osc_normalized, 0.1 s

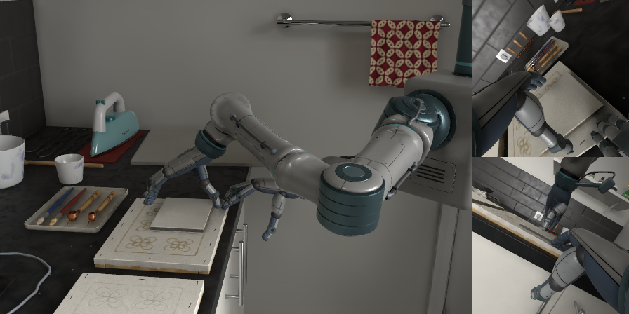R 340 356 908, 27 55 -79, 63 52 58, 93, tips 15 -10 122, 21 103 119, 4 106 123, -13 107 119, -28 102 98. L 412 466 958, -4 3 -100, -83 -56 1, 93, tips 15 23 115, 21 -117 110, 4 -119 114, -13 -119 110, -29 -114 89. Camera -422 1135 1422, 68 -66 -32, -70 -71 1

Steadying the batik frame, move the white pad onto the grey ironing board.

[-0.001, -0.001, -0.005, 0.000, 0.000, 0.000, -1.00, 0.000, 0.000, 0.000, 0.000, 0.000, 0.000, 0.000, 0.000, 0.000, 0.000, 0.000, 0.000, 0.000, 0.000, 0.000, -0.003, 0.000, -0.034, 0.000, 0.000, 0.000, -1.00, 0.000, 0.000, 0.000, 0.000, 0.000, 0.000, 0.000, 0.000, 0.000, 0.000, 0.000, 0.000, 0.000, 0.000, 0.000]
